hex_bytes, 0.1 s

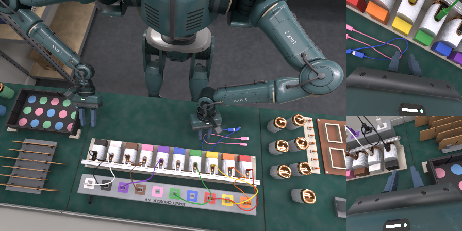R -359 742 238, -8 62 -78, -99 1 11, 34. L 124 769 188, 6 92 -40, -99 0 -14, 25. Base. Camera 825, -1 94 34, 100 1 0

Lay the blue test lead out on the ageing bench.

800800800800800800B1485F81788D800800800E24800800800
